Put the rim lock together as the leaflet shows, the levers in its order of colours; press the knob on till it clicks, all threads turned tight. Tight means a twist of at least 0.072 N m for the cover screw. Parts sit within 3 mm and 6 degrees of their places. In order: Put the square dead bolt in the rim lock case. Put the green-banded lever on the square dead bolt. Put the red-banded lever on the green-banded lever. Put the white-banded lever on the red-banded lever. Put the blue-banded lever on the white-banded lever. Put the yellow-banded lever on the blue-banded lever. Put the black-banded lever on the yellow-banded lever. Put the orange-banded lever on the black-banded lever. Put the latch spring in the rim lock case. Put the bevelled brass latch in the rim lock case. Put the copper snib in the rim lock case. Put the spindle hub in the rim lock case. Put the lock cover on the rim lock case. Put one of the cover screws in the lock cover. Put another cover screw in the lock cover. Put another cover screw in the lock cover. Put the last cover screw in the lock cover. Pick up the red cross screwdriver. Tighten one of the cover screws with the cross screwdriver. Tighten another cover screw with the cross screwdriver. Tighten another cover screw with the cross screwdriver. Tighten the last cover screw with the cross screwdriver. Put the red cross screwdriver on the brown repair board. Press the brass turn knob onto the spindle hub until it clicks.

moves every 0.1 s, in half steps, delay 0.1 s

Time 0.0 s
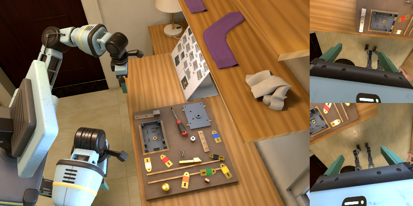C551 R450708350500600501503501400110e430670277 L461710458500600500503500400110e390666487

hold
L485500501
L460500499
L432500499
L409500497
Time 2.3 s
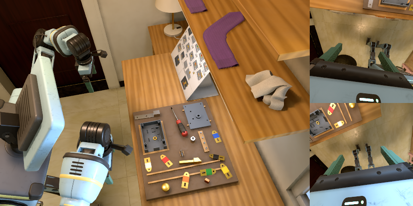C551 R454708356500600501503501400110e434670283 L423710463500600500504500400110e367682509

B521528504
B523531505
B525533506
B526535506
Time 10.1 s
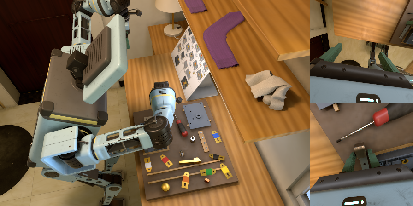C551 R501780458500600499508499400038e497703385 L458710535500600500512500401110e399682576

R500500500
hold
hold
hold
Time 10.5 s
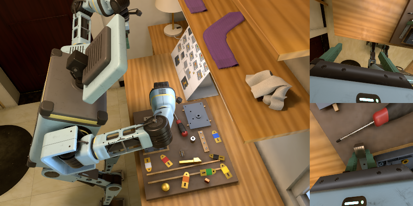C551 R501780458500600499508499400026e497702385 L458710534500600500512500401110e399681576

R500476500500500500490
R500452498
R499440490500508500500
R496442476500518500500
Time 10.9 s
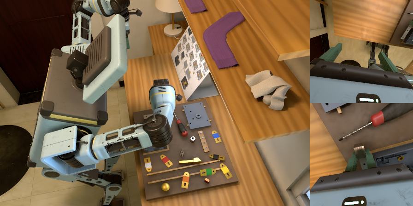C551 R501773458500600499507499400025e496700384 L458710535500600500512500401110e399682576

R494462449500540500500e494464449
R492486427500564500500e494470431
R489500413500574500500e493480421
R490502411500574500500e487478417
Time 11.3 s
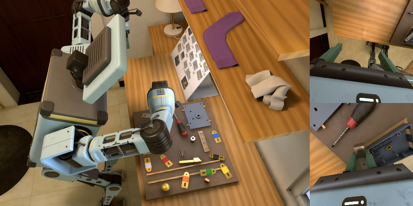C551 R499767445500600500471500404025e495693373 L458710535500600500512500401110e399682576

R490502411500574500500e483482420
R488500411500576502500e479488418
R490500409500576502500e473486417
R489500413500574500500
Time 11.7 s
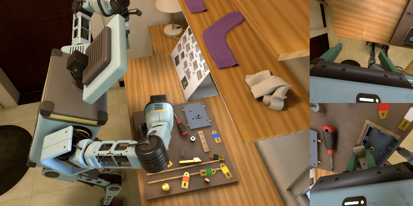C551 R497768426500600500424500435025e492689355 L458710535500600500512500401110e399682576

R491500423500564500500
R492500435500554500500
R494500453498540500500
R497500470498526500500
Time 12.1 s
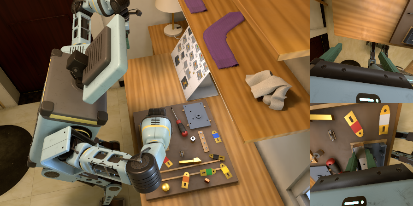C551 R495768410500600500403500476025e485688339 L458710534500600500512500401110e399682576

R497500486500512502500
hold
R500498500500500500500
hold
R498498502
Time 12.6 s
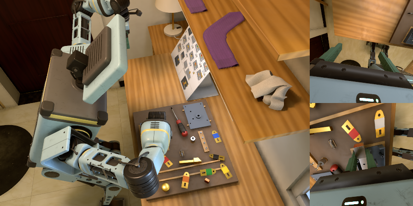C551 R495768407500600500401500484025e483688335 L458710534500600500512500401110e399682576

R481496506e499490506
R463494513e499484508
R457496514e501488510
R459498515e503492512
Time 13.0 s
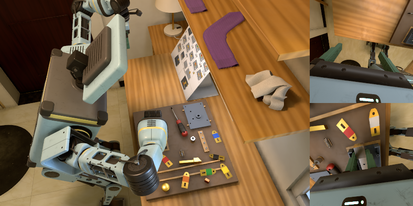C551 R490768408500600500401500484025e483686336 L458710534500600500512500401110e399681576

R465502511e503492508
R471502508
R484502505
hold
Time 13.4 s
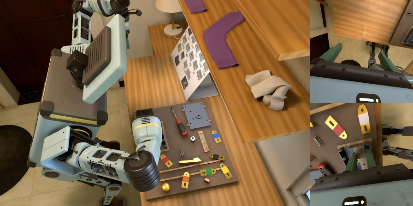C551 R483768410500600500401500484025e484685339 L458710534500600500512500401110e399681576

hold
hold
R502502500502502500500
R502508500504502498500
R502510498
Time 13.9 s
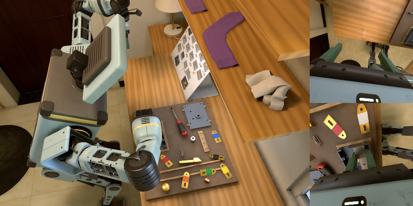C551 R483769411500600500401500485025e484685339 L458710535500600500512500401110e399682576

R500510498
R500514500
R498522500
R500526500
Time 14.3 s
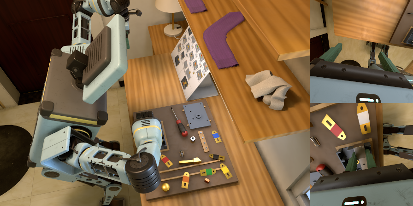C551 R483772410500600502401501485025e485687338 L458710534500600500512500401110e399682576

R500526500
R500520500
R500514500
R500506500
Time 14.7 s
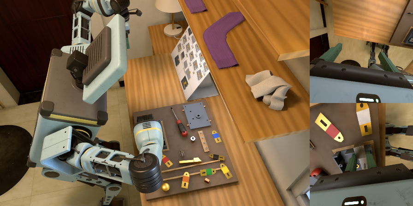C551 R483778410500600502401500485025e487691340 L458710534500600500512500401110e399682576

hold
hold
R500500500500500500510
R500500500500500500503
